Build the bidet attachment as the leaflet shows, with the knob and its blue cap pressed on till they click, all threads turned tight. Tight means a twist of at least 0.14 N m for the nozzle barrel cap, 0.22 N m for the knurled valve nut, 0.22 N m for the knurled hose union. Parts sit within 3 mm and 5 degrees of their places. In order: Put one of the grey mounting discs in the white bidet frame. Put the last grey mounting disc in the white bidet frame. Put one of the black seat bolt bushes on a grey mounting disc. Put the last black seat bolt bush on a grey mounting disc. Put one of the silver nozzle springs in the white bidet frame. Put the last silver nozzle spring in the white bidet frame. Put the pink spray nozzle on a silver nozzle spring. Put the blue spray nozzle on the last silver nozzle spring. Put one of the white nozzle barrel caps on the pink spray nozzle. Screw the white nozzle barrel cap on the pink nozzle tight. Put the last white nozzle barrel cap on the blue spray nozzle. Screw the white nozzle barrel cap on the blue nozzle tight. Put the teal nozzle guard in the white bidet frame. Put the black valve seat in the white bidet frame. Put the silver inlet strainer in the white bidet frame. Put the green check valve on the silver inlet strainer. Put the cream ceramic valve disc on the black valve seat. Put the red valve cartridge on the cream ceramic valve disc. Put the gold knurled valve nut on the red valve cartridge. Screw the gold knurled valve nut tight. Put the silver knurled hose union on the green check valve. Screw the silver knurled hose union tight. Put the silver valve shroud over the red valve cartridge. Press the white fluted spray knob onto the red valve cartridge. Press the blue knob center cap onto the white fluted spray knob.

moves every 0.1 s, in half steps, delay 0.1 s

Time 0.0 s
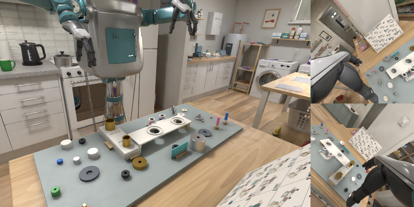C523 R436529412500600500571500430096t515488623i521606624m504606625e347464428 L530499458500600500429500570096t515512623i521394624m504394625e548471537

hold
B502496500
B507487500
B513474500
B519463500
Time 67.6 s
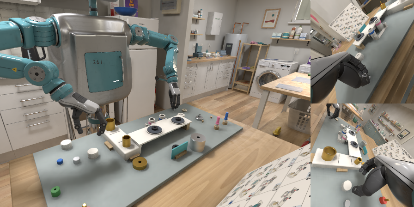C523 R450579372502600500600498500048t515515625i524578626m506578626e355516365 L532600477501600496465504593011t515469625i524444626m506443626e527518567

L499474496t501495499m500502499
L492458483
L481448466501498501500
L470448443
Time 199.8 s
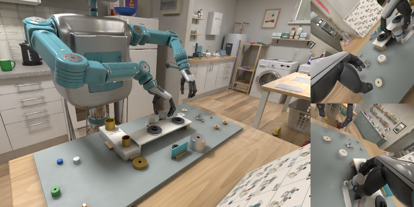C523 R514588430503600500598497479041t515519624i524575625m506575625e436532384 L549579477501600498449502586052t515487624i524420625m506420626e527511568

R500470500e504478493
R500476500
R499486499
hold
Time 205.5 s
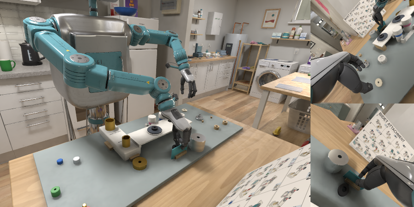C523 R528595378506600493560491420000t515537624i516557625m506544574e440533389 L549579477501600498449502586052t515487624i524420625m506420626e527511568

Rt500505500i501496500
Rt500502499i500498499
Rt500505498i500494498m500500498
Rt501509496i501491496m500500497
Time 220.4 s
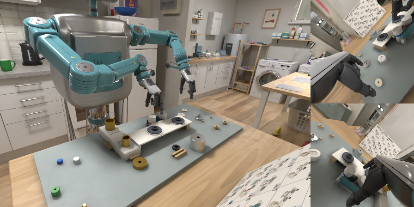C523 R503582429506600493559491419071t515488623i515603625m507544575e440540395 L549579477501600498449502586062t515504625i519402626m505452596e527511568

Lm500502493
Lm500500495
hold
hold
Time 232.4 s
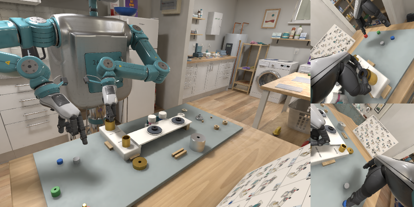C523 R439579363502600499587498451071t515488623i515603625m507544575e346514369 L458587406501600499457502590015t517474606i518433608m506456565e508549469

L500510500
L500510500
L500508500
hold
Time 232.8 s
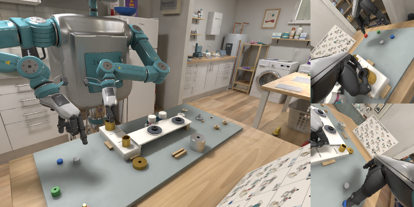C523 R439579363502600499587498451071t515488623i515603625m507544575e346514369 L458589406503600497457504590015t517474606i518433608m506456565e508550470

L500502500
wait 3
Lt500499500i500503499
Lt500499500i500501500
Lt500501500i500499500
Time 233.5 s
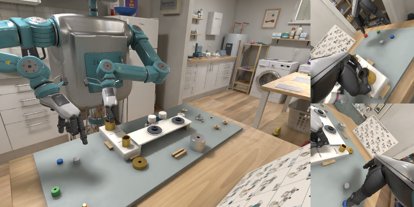C523 R439579363502600499587498451071t515488623i515603625m507544575e346514369 L458589406503600497457504590015t517474606i518433608m506456565e507550470

Lt500502500i500498500
Lt500503501i500498500
Lt500504501i500497500
Lt499505501i499495500
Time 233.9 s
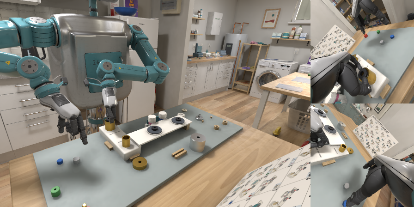C523 R439579363502600499587498451071t515488623i515603625m507544575e346514369 L458589406503600497457504590017t517476606i517431608m506456565e507550470

Lt499506501
Lt499505500i500498500
hold
Lt500500499m500500502
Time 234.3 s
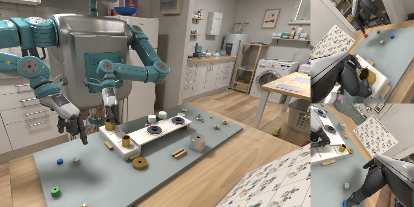C523 R439579363502600499587498451071t515488623i515603625m507544575e346514369 L458589406503600497457503590024t516481607i517426608m506456565e507550470

Lt500498500m500500506
Li499500500m500500506
Lm500500506
L500498500m500500504
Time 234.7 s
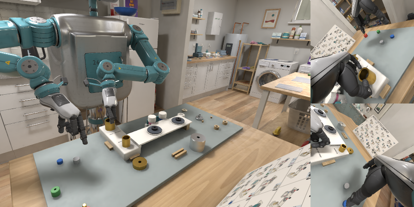C523 R439579363502600499587498451071t515488623i515603625m507544575e346514369 L458589406503600497457504590024t516480606i517427608m506456570e507550470

L500496500m500500503
L500492500
L500490500
L500490500
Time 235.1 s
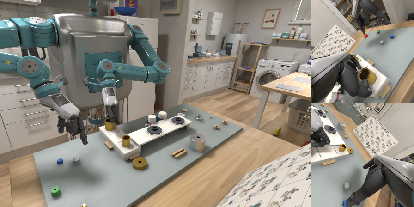C523 R439579363502600499587498451071t515488623i515603625m507544575e346514369 L458588406503600497457504590023t516480606i516427608m506456574e508550470

L500492500
hold
hold
hold
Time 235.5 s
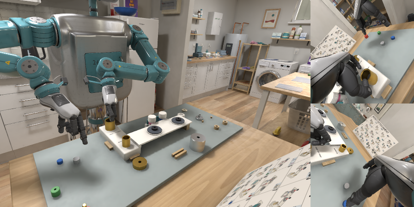C523 R439579363502600499587498451071t515488623i515603625m507544575e346514369 L458587406503600497457504590023t516480606i516427608m506456574e508549470

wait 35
Ri501503499m499500502
Ri504503499m499502517
Ri506503499m498518538
Ri507503499m500550546
Rm501554534
Ri503504499m502543514
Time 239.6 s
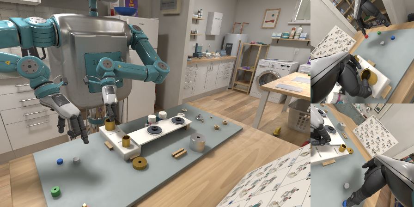C523 R439579363502600499587498451078t515488623i521602625m504560612e346514369 L458587406503600497457504590023t516480606i516427608m506456574e508549470

Rm501523501
hold
hold
hold
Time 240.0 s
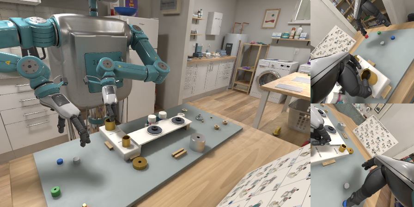C523 R439579363502600499587498451096t515487623i524605624m506605626e346514369 L458587406503600497457504590023t516480606i516427608m506456574e508549470

R500514500t500505502i500499501m500499500 L513490510t500501500i500499500
R500530500t500512502i500493501m500493500 L529480522t500502500i500498500
R500544500t500517501i500488501m500488500 L546480536500498500500e545488532
R499554501499500499500i500486500m500488500 L559482546e556488546
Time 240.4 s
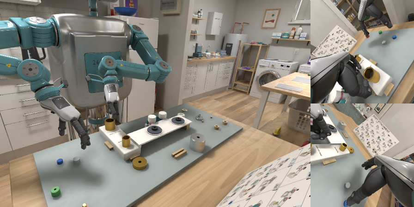C523 R439581363502600499587498451096t515490623i524605625m506606625e347515369 L460585408503600497457504590024t516480606i516426608m506456574e511548472

R499552501t500510500i500488500m500488500 L570484555501498501500e563488562
R499546501500500497500t500510500i500489500m500488500 L578486561501498501500e567486575
R500532500t500514500i500487500m500488500 L581488563501498501500e564482586
R500518500t500513500i500488500m500488500 L581488563e558480591
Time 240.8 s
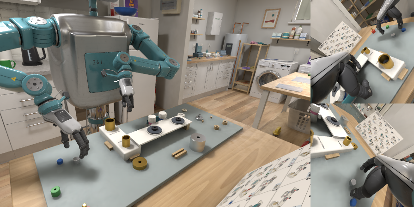C523 R439593363503600499587497451065t515508625i523587625m506589625e349519369 L476581420502600497456503590026t516481606i516425608m506456574e524546485

Rt500510500i500488500m500488500 L582490565501496499500e552476600
R500502500t500502500i500495500m500489500 L582492565e544470605
Rt500502500i500495500m500495500 L581492563501498501500e536464612
Rt500500499i500499500m501500500 L581492563501498501500e529460616
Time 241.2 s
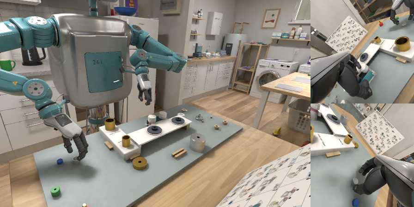C523 R439596363503600499587497451038t515520625i523573625m506574625e349520368 L494579434502600497454503589026t516481606i516425608m506456574e536540506

Rt500505499i500496499m500499499 L581494563e517454618
Rt500499500i501500500m500499500 L581494563500498500500
Rt500503500i500498500m500497500 L582496565501496501500
Rt500500501i500501500m500499500 L582498565
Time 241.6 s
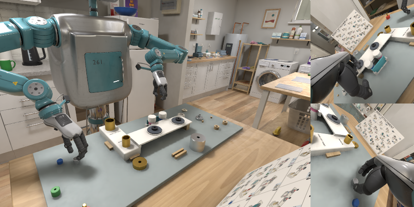C523 R439596363503600499587497451033t515523624i524570625m506572625e349520368 L512577448502600498453503588026t516481606i516425608m506456574e540531532

Rt500503500i500499500m500499500 L582498565500498500500
Rt499500500i500501500 L581498563500498500500
L581500563500496500500
Rt500499500 L581504563
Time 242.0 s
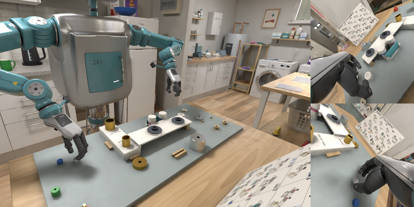C523 R439596363503600499587497451032t515524624i524570625m506571625e349520368 L530577462501600498452502587026t516481606i516425608m506456574e535519555

L571506556
L559508546501498501500
L542512532
L528514520
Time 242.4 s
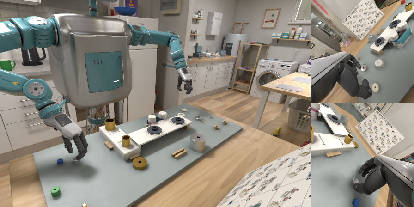C523 R439596363503600499587497451033t515523624i524571625m506571625e349520368 L545578474501600498450502587026t516481606i516425608m506456574e529511566

L513508510
hold
hold
hold
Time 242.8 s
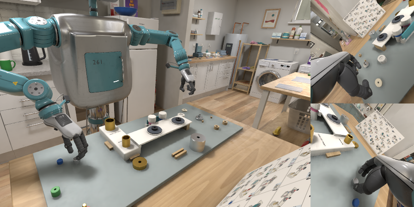C523 R439596363503600499587497451033t515523624i524571625m506571625e349520368 L549579477500600499450501586026t516481606i516425608m506456574e528511568

hold
R500508500
R501516499
R501518499
R500514500
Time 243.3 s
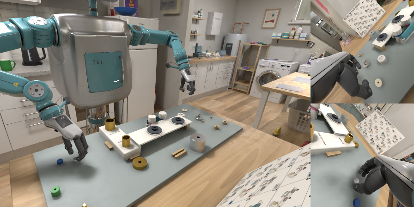C523 R439597363503600499587497451033t515523624i524571625m506571625e350521368 L549579476501600499450501586026t516481606i516425608m506456574e528511568

R500514500
R500514500
R500510500
hold
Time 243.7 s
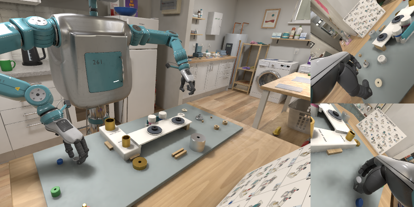C523 R439600363503600499587497451033t515523624i524571625m506571625e351522368 L549579476501600499450501586026t516481606i516425608m506456574e528511568

hold
R500500500
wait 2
Rt500505500i500496500m500495500
hold
Rt500505500i500496500m500495500
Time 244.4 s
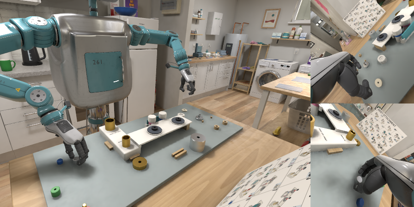C523 R439601363503600499587497451031t515523624i524570625m506570625e351522368 L549579476501600499450501586026t516481606i516425608m506456574e528511568

Rt500504500i500496500m500495500
Rt500504500i500496500m500495500
Rt500504500i500496500m500495500
Rt500504500i500495500m500495500
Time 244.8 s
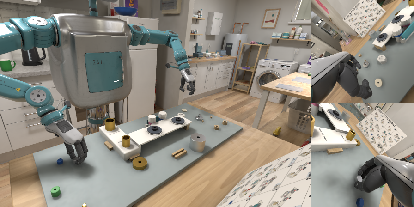C523 R439601363503600499587497451019t515530624i524564625m506563625e351522368 L549579476501600499450501586026t516481606i516425608m506456574e528511568

Rt500499500i500495500m500500499
Ri500495500
Rt500504499i500499500m500497499
Rt501510498i499499499m500495499
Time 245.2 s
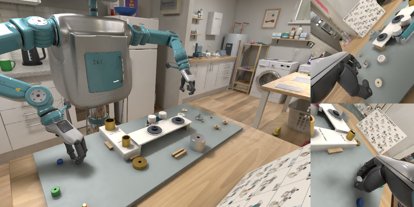C523 R439601363503600499587497451017t515529625i524560626m506562625e351522368 L549579476501600499450501586026t516481606i516425608m506456574e528511568

hold
R500494500i499498499
R500480500i500497499
R507462502t500508498m500495498
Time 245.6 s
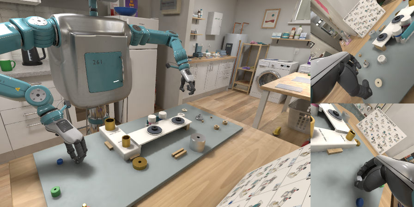C523 R439600363503600499587497451015t516531625i523561625m506561625e351522368 L549579476500600499450501586026t516481606i516425608m506456574e528511568

R520446509500498500500
R541438516500496500500t500509498
R563438525500494500500e550494477
R580444531500494500500
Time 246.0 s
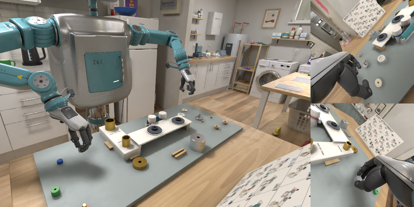C523 R444590365503600499588496452015t516531625i524561625m507561625e352520367 L549579476501600499450501586026t516481606i516425608m506456574e528511568

R589454534500496500500t500509497i499496499
R594466537500496500500m499494498
R597478537500494500500
R589492534
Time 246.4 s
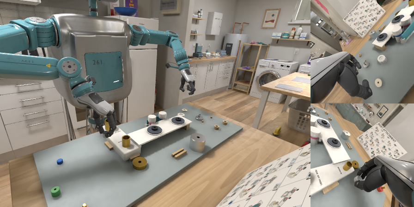C523 R465579373503600499590497456015t516531624i524561625m506560625e370522361 L549579476501600499450501586026t516481606i516425608m506456574e528511568

R572506528500496500500t500510498
R546516519
R520518509499498499500
R504514501t500511497
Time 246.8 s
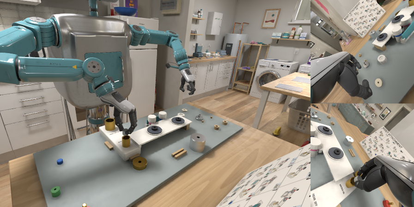C523 R479581378503600499591497458014t516531625i524561625m506560625e387525361 L549579476501600499450501586026t516481606i516425608m506456574e528511568

hold
R500502500
hold
hold
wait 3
